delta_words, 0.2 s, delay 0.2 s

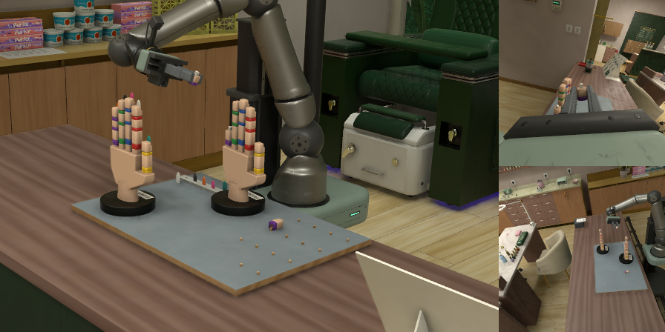R -112 368 1778, 75 13 -65, -60 -27 -75, 18. Base. Camera 670, 1 30 95, 100 -3 0

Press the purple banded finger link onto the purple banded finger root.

R right 52 down 46 away 10 tipnear 2 cw 8 tipright 15 close 18
